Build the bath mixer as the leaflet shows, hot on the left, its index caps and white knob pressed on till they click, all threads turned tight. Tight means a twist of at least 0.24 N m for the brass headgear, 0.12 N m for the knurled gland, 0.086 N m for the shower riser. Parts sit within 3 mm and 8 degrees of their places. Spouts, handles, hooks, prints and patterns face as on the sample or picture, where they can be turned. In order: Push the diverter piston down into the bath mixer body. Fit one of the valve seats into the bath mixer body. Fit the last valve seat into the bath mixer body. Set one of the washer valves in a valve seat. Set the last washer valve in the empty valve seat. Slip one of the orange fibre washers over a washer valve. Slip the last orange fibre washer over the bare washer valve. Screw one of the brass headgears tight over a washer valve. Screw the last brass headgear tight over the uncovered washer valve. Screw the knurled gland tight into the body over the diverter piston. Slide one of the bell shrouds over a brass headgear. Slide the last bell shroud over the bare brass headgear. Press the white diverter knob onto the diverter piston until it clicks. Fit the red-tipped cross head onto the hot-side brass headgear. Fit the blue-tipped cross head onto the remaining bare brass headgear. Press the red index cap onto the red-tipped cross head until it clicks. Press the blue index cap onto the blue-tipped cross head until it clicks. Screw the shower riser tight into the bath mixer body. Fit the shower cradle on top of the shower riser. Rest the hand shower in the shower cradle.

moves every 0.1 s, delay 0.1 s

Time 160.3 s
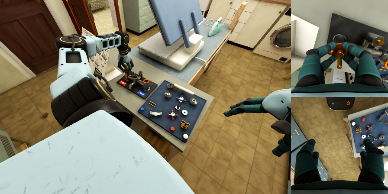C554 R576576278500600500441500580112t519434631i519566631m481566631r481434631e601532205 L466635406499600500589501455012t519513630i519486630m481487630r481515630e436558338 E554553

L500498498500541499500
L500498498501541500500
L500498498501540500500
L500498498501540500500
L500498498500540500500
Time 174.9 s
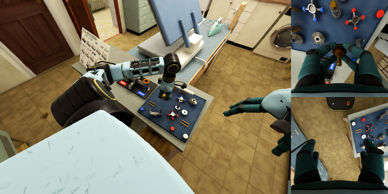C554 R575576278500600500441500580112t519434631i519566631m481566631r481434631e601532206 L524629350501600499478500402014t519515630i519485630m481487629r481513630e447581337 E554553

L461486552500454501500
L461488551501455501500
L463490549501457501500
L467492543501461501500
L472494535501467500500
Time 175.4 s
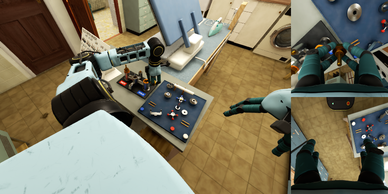C554 R575576278500600500441500580112t519434631i519566631m481566631r481434631e601532206 L510625370500600499538499407014t519515630i519485630m481487629r481513630e440573337 E554553

L479497526501475500500
L485499518501482500500
L491500510
hold
hold
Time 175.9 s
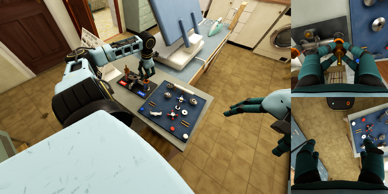C554 R576576278500600500441500580112t519434631i519566631m481566631r481434631e601532206 L501624382500600500568500427014t519515630i519485630m481487629r481513630e438570337 E554553

hold
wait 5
L499498497
hold
L499498497
hold
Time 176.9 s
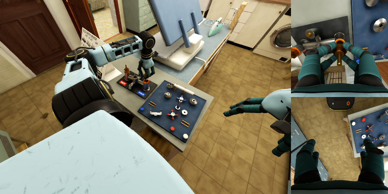C554 R576576278500600500441500580112t519434631i519566631m481566631r481434631e601532206 L501625382500600500568500427014t519515630i519485630m481487629r481513630e438570337 E554553

hold
L499505497
L498512496
L498518496
L499518497
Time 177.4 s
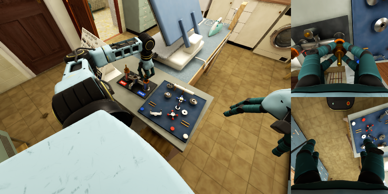C554 R576576278500600500441500580112t519434631i519566631m481566631r481434631e601532206 L501628381500600500568500427014t519515630i519485630m481487629r481513630e438571336 E554553

L499515498
L499511499
hold
L500502498
hold
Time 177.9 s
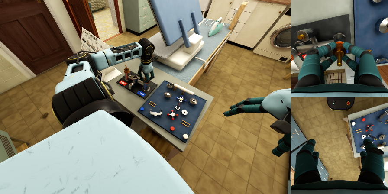C554 R576576278500600500441500580112t519434631i519566631m481566631r481434631e601532206 L500633381500600500569500427014t519515630i519485630m481487629r481513630e438573336 E554553

hold
L499501498500522500500
L499501498500546500500
L500501498500563500500
L500500498500569500500
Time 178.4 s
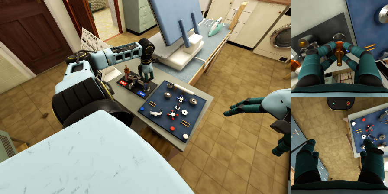C554 R576576278500600500441500580112t519434631i519566631m481566631r481434631e601532206 L500633381500600500544500410014t519515630i519485630m481487629r481512629e438572336 E554553

L500500498500571500500i500521490r500485493
L500500497500572500500
L500501497500572500500
L500500497500572500500
L500500496500572500500
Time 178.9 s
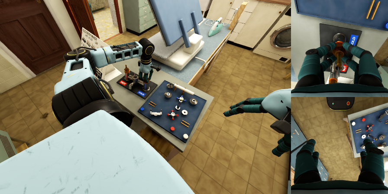C554 R576576278500600500441500580112t519434631i519566631m481566631r481434631e601532206 L501633381500600500438500422014t519514630i519485630m481487629r481512629e438569337 E554553

L500500496500572500500
L500500496500572500500
L499500496500572501500
L499500495500572501500
L499500495500572501500
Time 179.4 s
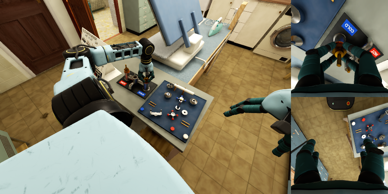C554 R576576277500600500441500580112t519434631i519566631m481566631r481434631e601532205 L501633381500600500401500514013t519514630i519485630m481487629r481512629e438567337 E554553

L499500495500571500500
L498500495500571500500
L498500495500572500500
L498500496500572501500
L498500496500572501500
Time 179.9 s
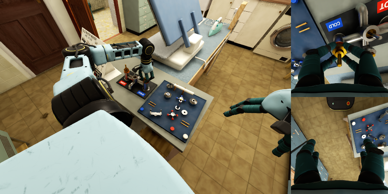C554 R575576277500600500441500580112t519434631i519566631m481566631r481434631e600531205 L501633381500600500461500592013t519515630i519485630m481487629r481513629e437566338 E554553

L497500496500572500500
L497500496500572500500
L497500497500568500500
L497500497500548500500
L497500498500526500500
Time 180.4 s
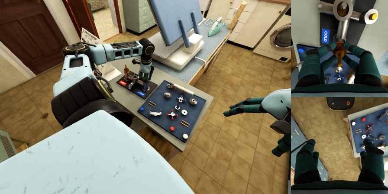C554 R575576278500600500441500580112t519434631i519566631m481566631r481434631e600531206 L501633381500600500549500587013t519515630i519486630m481488629r481513630e437565338 E554553

hold
hold
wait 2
L499498498500500500500
hold
hold
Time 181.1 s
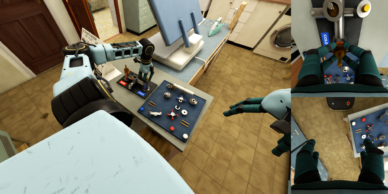C554 R575576278500600500441500580112t519434631i519566631m481566631r481434631e600532206 L501633381500600500561500580014t519515630i519486630m481488629r481513630e438565338 E554553

hold
L499498498
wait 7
L499499498t500490497i500517493m500511496r500487495
Lt500496499i500507498m500504499r500495499
Lt500501500i500499500m500499500r500501500
Lt500503500i500497500m500497500r500503500
Lt500503500i500497500m500497500r500503500
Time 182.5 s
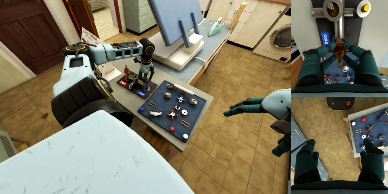C554 R575576278500600500441500580112t519434631i519566631m481566631r481434631e601532206 L501633381500600500561500580017t519517630i519484630m481486630r481515630e438566338 E554553

hold
hold
Li500499500
L500499499500497500500
L499500498500479501500
L498500498500455501500i500499500m500498500r500502500
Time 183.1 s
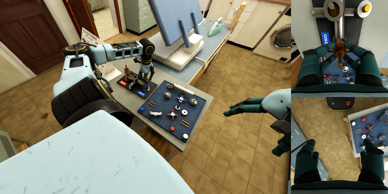C554 R576576278500600500441500580112t519434631i519566631m481566631r481434631e601532206 L501633381500600499555500583022t519519630i519481630m481484630r481517630e438566338 E554553

L498500498500437500500t500501500i500498500m500497500r500503500
L498500498500429500500
L499499499500426500500
L499499499500425500500t500501500m500498500r500501500
L499499499500425500500r500501500
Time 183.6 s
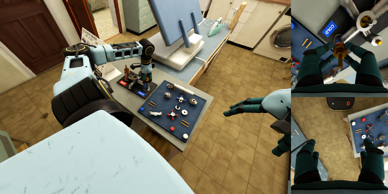C554 R575576278500600500441500580112t519434631i519566631m481566631r481434631e601532206 L501633381500600500461500592025t519520630i519480630m481481630r481520630e438566338 E554553

L499499499500425500500
L499499498500425500500r500502500
L499499498500425500500m500499501r500501501
L500499498500425500500t500501501i500499501
L500499498500425500500m500499501
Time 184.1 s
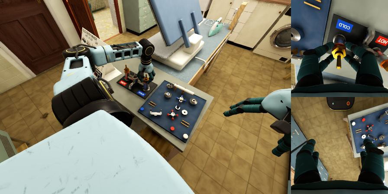C554 R576576278500600500441500580112t519434631i519566631m481566631r481434631e601532206 L500633381500600500402500519025t519521630i519480630m481479630r481521631e438567338 E554553

L500499499500425500500
L499499499500425500500
L499499498500425500500r500501500
L499499498500426500500
L500499498500426500500
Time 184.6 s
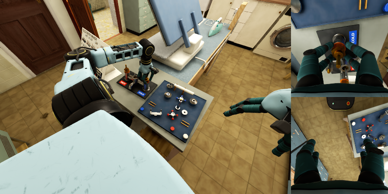C554 R576576278500600500441500580112t519434631i519566631m481566631r481434631e601532206 L501633381500600500447500415027t519522631i519478631m481478631r481522631e438570337 E554553

L500499499500425500500i500499500
L500499499500425499500
L499499499500425500500
L499499498500425500500
L499499498500425500500
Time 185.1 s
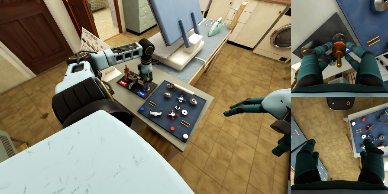C554 R576576278500600500441500580112t519434631i519566631m481566631r481434631e601532206 L501633381500600500541500409028t519522631i519478631m481478631r481522631e438573336 E554553

L499499498500425500500
L500499498500428500500
L500499498500447501500
L500499498500471501500
hold
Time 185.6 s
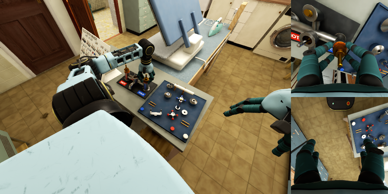C554 R576576278500600500441500580112t519434631i519566631m481566631r481434631e601532206 L501633381500600500599500484028t519522631i519478631m481478631r481522631e440578335 E554553

hold
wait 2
Lt499495500i500511500m500510500r500489500
hold
Lt500495500i500506500m500505500r500495500
Lt500500499m500505500r500496500
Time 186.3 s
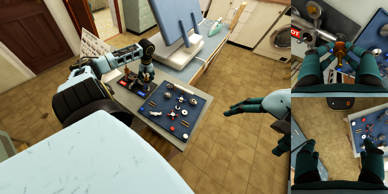C554 R576576278500600500441500580112t519434631i519566631m481566631r481434631e601532206 L501633381500600500599500486018t518519632i519484632m481485631r481514631e440579335 E554553

Lt500494498i500509496m500506497r500493497
Lt500489495i500518492m500515493r500484493
L499499498t500486495i500521491m500517492r500482491
Lt500491497i500515493m500511495r500488494
L499498498501510500500i500514494m500509496
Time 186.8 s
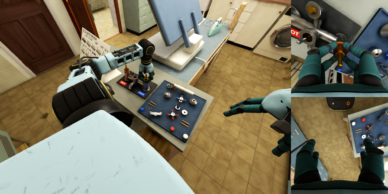C554 R576576278500600500441500580112t519434631i519566631m481566631r481434631e601532206 L501633381500600500599500486010t519514629i519488630m481492629r481510630e440578334 E554553

L499498498501533500500
L500498498500555500500
L500498498500568500500i500515493m500510495r500487494
L500498498500573500500t499491496i500517492m500512494r500485493
L500498497500574499500t499490496i500519491m500514493r500483492
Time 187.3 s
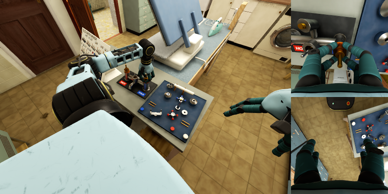C554 R576576278500600500441500580112t519434631i519566631m481566631r481434631e601532205 L501633381499600500580501440010t519514630i519488630m481492629r481510630e439576335 E554553

L500498497500575499500t499489495i500521490m500515492r500483491
L499498497500575500500
L499498497500575500500t500490496
L500498497500574500500
L500498497500574500500
